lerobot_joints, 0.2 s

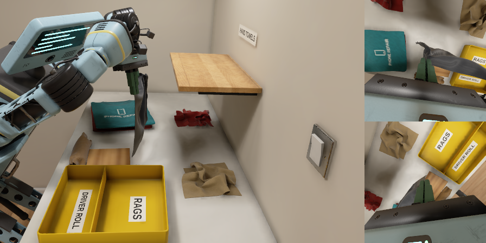R joints 159 25 -84 85 109 -115 -72, 504 -142 313, 14 -14 -98, -70 -71 0, 1. L joints 154 20 -76 85 105 -112 70, 505 84 310, 20 2 -98, 0 -100 -2, 2. Torso joints 279. Base. Camera 536 -1184 661, 11 91 -40, 99 -10 5
{"right_j1.pos": 158.6, "right_j2.pos": 24.6, "right_j3.pos": -83.8, "right_j4.pos": 84.9, "right_j5.pos": 108.7, "right_j6.pos": -115.5, "right_j7.pos": -72.4, "right_grip.pos": 1, "left_j1.pos": 153.7, "left_j2.pos": 19.9, "left_j3.pos": -76.0, "left_j4.pos": 85.2, "left_j5.pos": 104.9, "left_j6.pos": -111.5, "left_j7.pos": 69.8, "left_grip.pos": 2, "t1.pos": 278.8, "forward.pos": 0.0, "left.pos": 0.0, "turn_left.pos": 0.0}

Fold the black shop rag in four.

{"right_j1.pos": 158.6, "right_j2.pos": 24.6, "right_j3.pos": -83.8, "right_j4.pos": 85.1, "right_j5.pos": 108.6, "right_j6.pos": -115.4, "right_j7.pos": -72.2, "right_grip.pos": 0, "left_j1.pos": 153.7, "left_j2.pos": 20.0, "left_j3.pos": -76.0, "left_j4.pos": 85.4, "left_j5.pos": 104.9, "left_j6.pos": -111.4, "left_j7.pos": 69.9, "left_grip.pos": 0, "t1.pos": 278.7, "forward.pos": 0.0, "left.pos": 0.0, "turn_left.pos": 0.0}
